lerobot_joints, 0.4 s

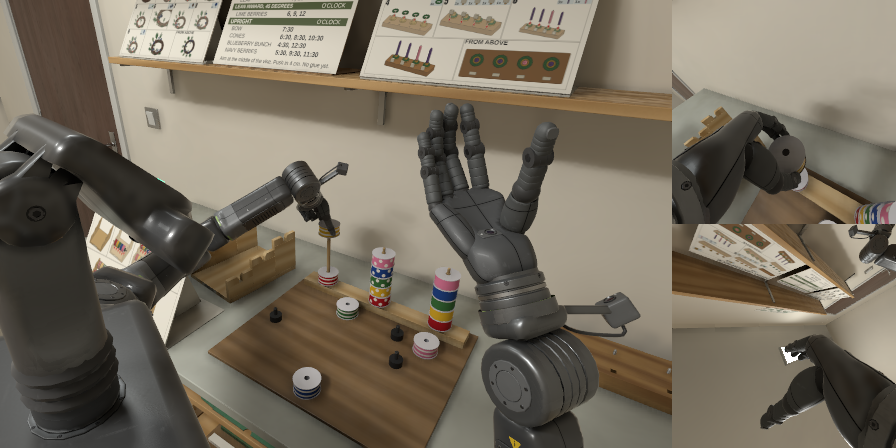R joints 53 14 -12 125 -95 21 -14, 368 -96 620, -7 7 99, 33 94 -5, 96, tips 15 -12 123, 21 106 124, 4 106 125, -13 107 122, -28 104 102. L joints 65 55 -37 83 34 -89 85, 596 499 215, 39 -14 -91, -34 -94 0, 53, tips 15 -11 124, 24 -79 125, 6 -79 126, -10 -43 56, -22 -42 51. Torso joints 303. Base. Camera 39 -307 692, 53 73 -43, 82 -58 2
{"right_j1.pos": 52.8, "right_j2.pos": 13.6, "right_j3.pos": -12.4, "right_j4.pos": 125.0, "right_j5.pos": -94.5, "right_j6.pos": 21.2, "right_j7.pos": -13.7, "right_grip.pos": 100, "right_thumb_x.pos": 15.0, "right_thumb_y.pos": -12.1, "right_thumb_z.pos": 123.1, "right_index_x.pos": 21.1, "right_index_y.pos": 105.7, "right_index_z.pos": 124.2, "right_middle_x.pos": 4.0, "right_middle_y.pos": 106.4, "right_middle_z.pos": 125.3, "right_ring_x.pos": -12.5, "right_ring_y.pos": 106.7, "right_ring_z.pos": 121.6, "right_little_x.pos": -28.2, "right_little_y.pos": 104.4, "right_little_z.pos": 102.2, "left_j1.pos": 65.2, "left_j2.pos": 55.4, "left_j3.pos": -37.3, "left_j4.pos": 82.6, "left_j5.pos": 34.4, "left_j6.pos": -89.4, "left_j7.pos": 85.1, "left_grip.pos": 55, "left_thumb_x.pos": 15.1, "left_thumb_y.pos": -11.1, "left_thumb_z.pos": 124.3, "left_index_x.pos": 24.2, "left_index_y.pos": -78.7, "left_index_z.pos": 125.1, "left_middle_x.pos": 6.1, "left_middle_y.pos": -79.3, "left_middle_z.pos": 125.7, "left_ring_x.pos": -10.0, "left_ring_y.pos": -42.5, "left_ring_z.pos": 56.0, "left_little_x.pos": -21.8, "left_little_y.pos": -42.1, "left_little_z.pos": 50.8, "t1.pos": 302.6, "forward.pos": 0.0, "left.pos": 0.0, "turn_left.pos": 0.0}

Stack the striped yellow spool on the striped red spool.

{"right_j1.pos": 52.7, "right_j2.pos": 13.6, "right_j3.pos": -12.3, "right_j4.pos": 125.0, "right_j5.pos": -94.5, "right_j6.pos": 21.2, "right_j7.pos": -13.8, "right_grip.pos": 100, "right_thumb_x.pos": 14.9, "right_thumb_y.pos": -12.0, "right_thumb_z.pos": 123.1, "right_index_x.pos": 21.1, "right_index_y.pos": 105.6, "right_index_z.pos": 124.2, "right_middle_x.pos": 3.9, "right_middle_y.pos": 106.3, "right_middle_z.pos": 125.3, "right_ring_x.pos": -12.6, "right_ring_y.pos": 106.7, "right_ring_z.pos": 121.6, "right_little_x.pos": -28.2, "right_little_y.pos": 104.3, "right_little_z.pos": 102.2, "left_j1.pos": 63.9, "left_j2.pos": 55.5, "left_j3.pos": -37.3, "left_j4.pos": 82.8, "left_j5.pos": 34.2, "left_j6.pos": -88.5, "left_j7.pos": 85.6, "left_grip.pos": 39, "left_thumb_x.pos": 15.3, "left_thumb_y.pos": -23.1, "left_thumb_z.pos": 123.3, "left_index_x.pos": 23.0, "left_index_y.pos": -74.7, "left_index_z.pos": 125.3, "left_middle_x.pos": 6.1, "left_middle_y.pos": -72.3, "left_middle_z.pos": 124.5, "left_ring_x.pos": -10.1, "left_ring_y.pos": -42.8, "left_ring_z.pos": 55.8, "left_little_x.pos": -21.4, "left_little_y.pos": -42.0, "left_little_z.pos": 51.0, "t1.pos": 302.6, "forward.pos": 0.0, "left.pos": 0.0, "turn_left.pos": 0.0}
